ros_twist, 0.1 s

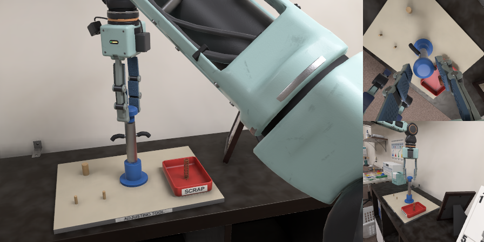R 641 126 198, 1 1 -100, 86 -51 0, 49. Camera -97 190 466, 90 -22 -38, -25 -97 -1

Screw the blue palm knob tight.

twist: {linear: {x: 0.007, y: 0.000, z: 0.003}, angular: {x: -0.10, y: 0.03, z: 2.14}}
gripper: {position: 0.049}
